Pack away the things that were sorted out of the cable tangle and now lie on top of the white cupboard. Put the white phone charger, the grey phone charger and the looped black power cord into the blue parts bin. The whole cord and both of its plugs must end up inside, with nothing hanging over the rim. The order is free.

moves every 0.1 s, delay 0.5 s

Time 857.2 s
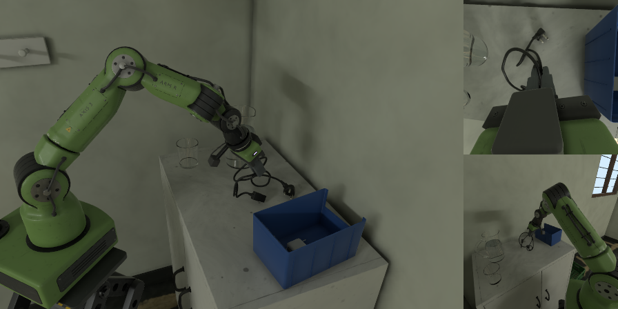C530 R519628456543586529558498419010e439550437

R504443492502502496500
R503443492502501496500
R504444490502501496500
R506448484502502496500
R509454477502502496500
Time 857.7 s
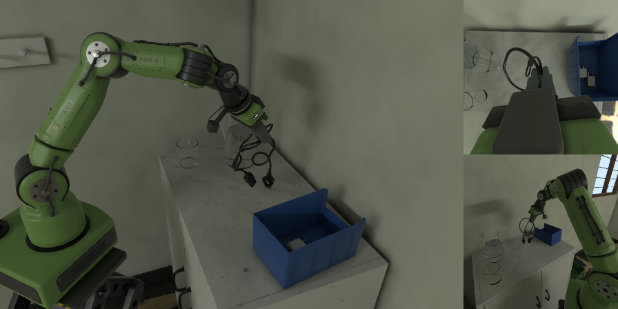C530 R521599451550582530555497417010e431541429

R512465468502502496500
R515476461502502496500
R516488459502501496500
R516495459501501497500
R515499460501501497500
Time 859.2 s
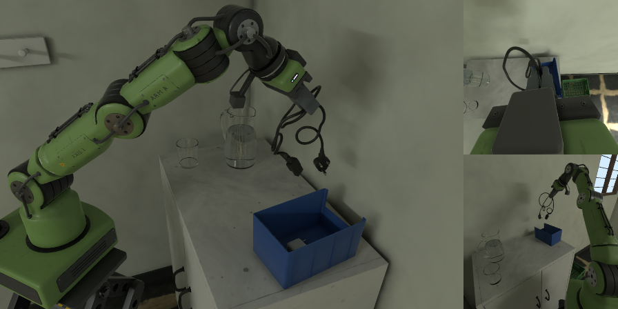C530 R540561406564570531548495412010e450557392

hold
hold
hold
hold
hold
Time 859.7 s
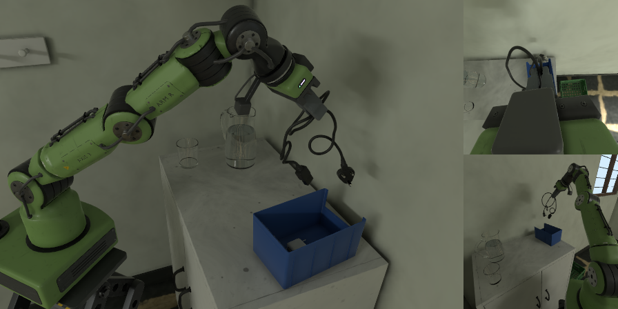C530 R541561402565569530547494412010e452559393

hold
hold
hold
hold
hold
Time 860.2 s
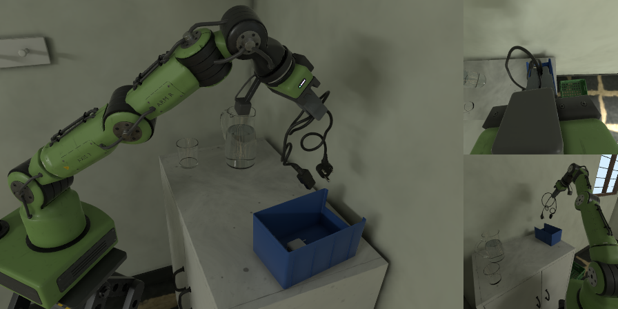C530 R541561402565570530547494412010e452559393

hold
hold
hold
hold
hold
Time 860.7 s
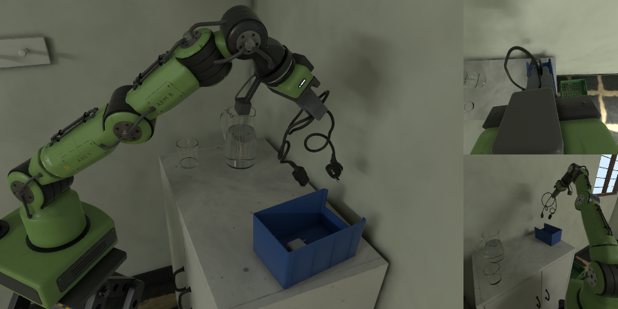C530 R541561402565569530547494412010e452559393

hold
hold
hold
hold
hold
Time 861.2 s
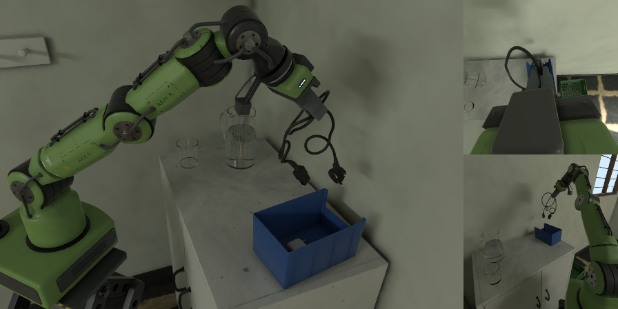C530 R541561402565570530547494412010e452559393

hold
hold
hold
hold
hold
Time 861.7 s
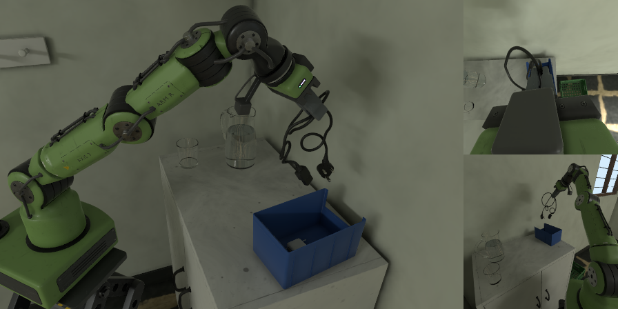C530 R541561402565569530547494412010e452559393

hold
hold
hold
hold
hold
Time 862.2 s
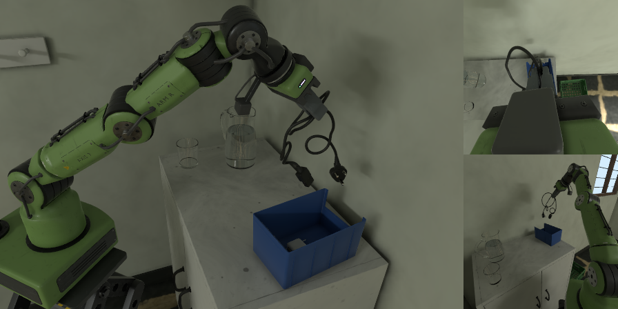C530 R541561402565569530547494412010e452559393

hold
hold
hold
hold
hold
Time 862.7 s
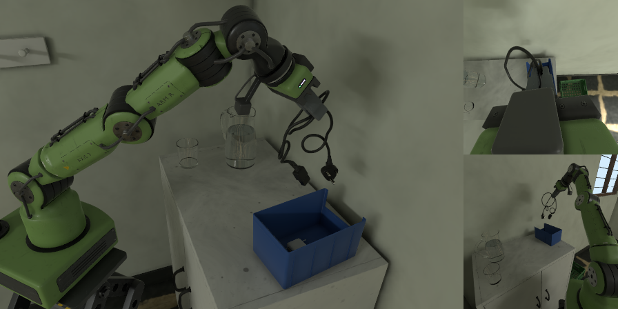C530 R541561402565570530547494412010e452559393

hold
hold
hold
hold
hold
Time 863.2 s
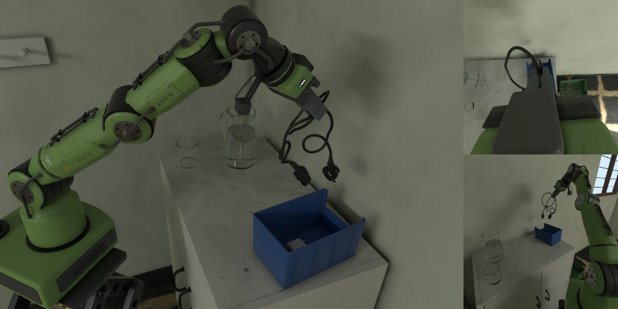C530 R541561402565569530547494412010e452559393

hold
hold
hold
hold
hold
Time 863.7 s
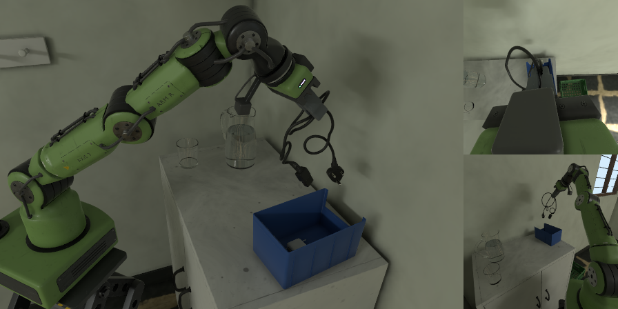C530 R541561402565569530547494412010e452559393

hold
hold
hold
hold
R500511499500501501500e491492491
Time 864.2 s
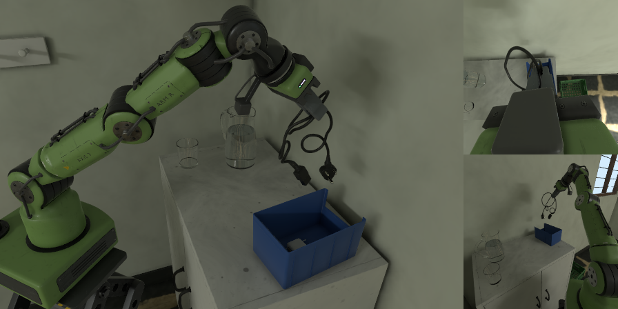C530 R541561402565569530547494412010e452559393

R501524498499502502500e485486487
R500532498500501503500e486487491
R500534498500501503500
R501537498499502504500
R501536497499502504500
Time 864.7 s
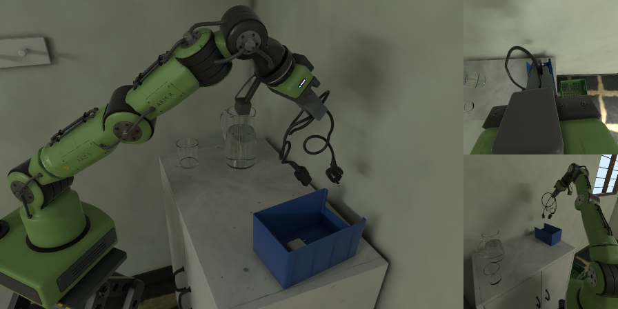C530 R541561402565569530547494412010e452559393

R501536498498502504500
R501536497497502503500
R501535496496502502500
R501535496496503502500
R501536496496503502500
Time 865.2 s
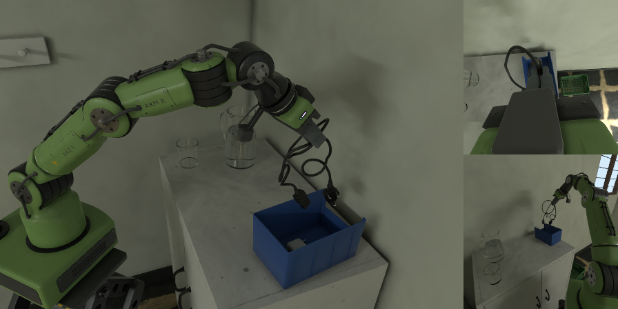C530 R543578401562574528545495411010e446554389

R501536496495503502500
R501536496495503502500
R501535497495502503500
R501535497495502503500
R501536497495502504500
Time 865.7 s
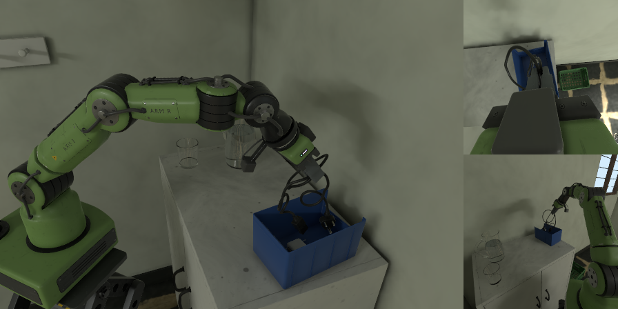C530 R544598399558578522543493410009e447553393

R500536498495502505500
R500536499495501505500
R499536499495501506500
R498536499495500507500
R497534499496500507500
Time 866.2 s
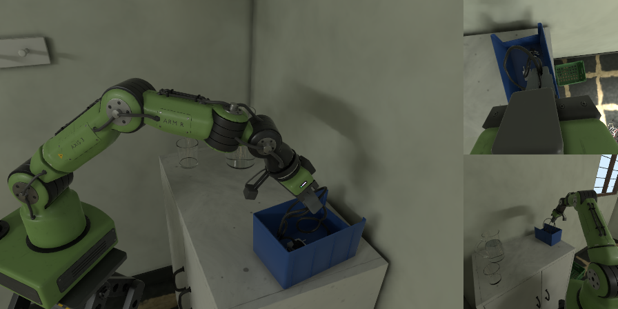C530 R546619397555583513540488409009e451557398

R497529499497500506500
R498516500
R498505500
hold
hold
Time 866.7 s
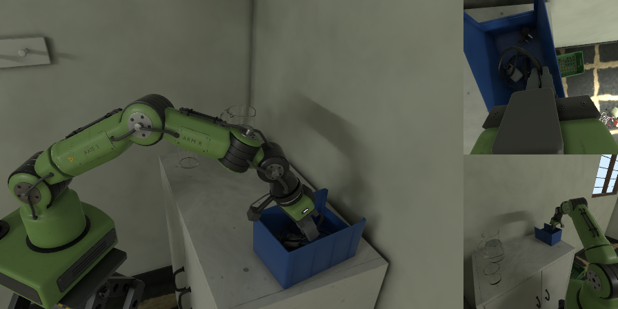C530 R546639397546589505540484410009e458567402

R499498500500501500516
hold
hold
hold
R499497500
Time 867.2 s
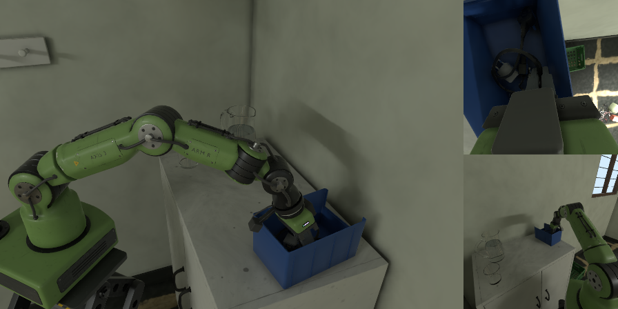C530 R546647396541591503541484410009e461572403

R497487500
R496476500
R494466499
R492461499500500501512
R488457500500499503500
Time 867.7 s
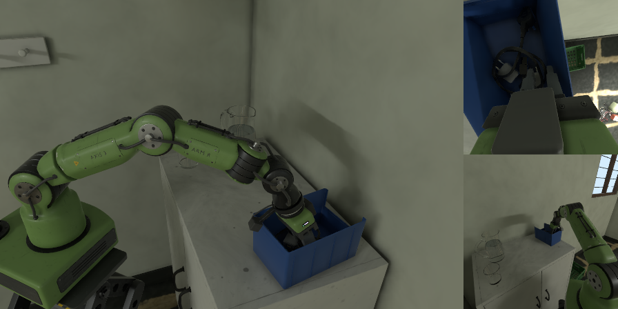C530 R546647397541591502540484410025e461572403

R484457500499499505533
R478457501499499507500
R474459501500500509532
R476464501500500509500
R481473500499499507500
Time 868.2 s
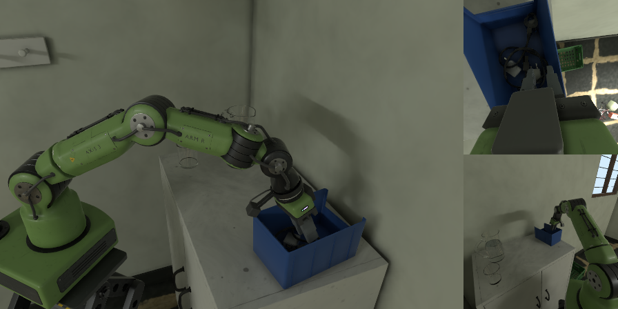C530 R544634396540591502540484410025e458565403

R489485501500499504500
R495495500500500502500
hold
hold
hold
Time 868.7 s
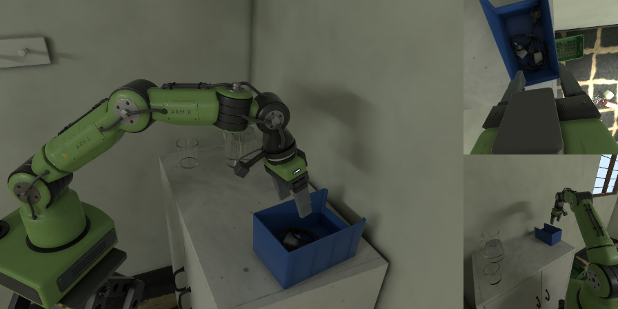C530 R533613397529596502543489411070e452558401

hold
hold
hold
hold
hold
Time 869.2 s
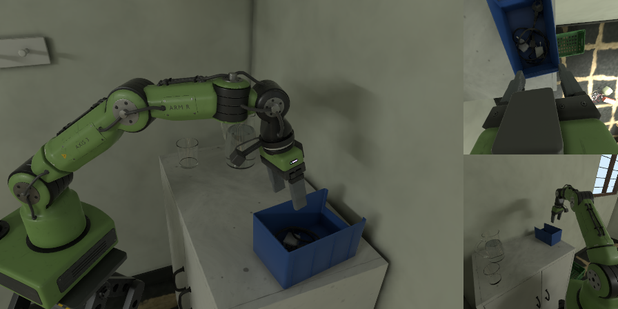C530 R531610397525597501544490411070e452557401

hold
hold
hold
hold
hold
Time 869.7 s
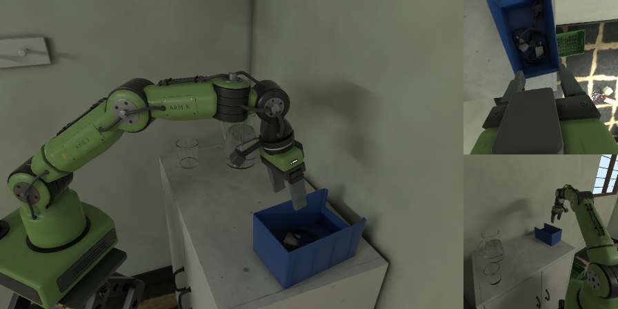C530 R531610397525597501544490411070e452557401

hold
hold
hold
hold
hold
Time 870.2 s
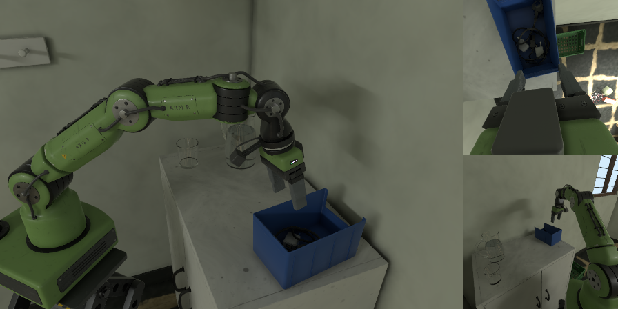C530 R531610397525597501544490411070e452557401

done
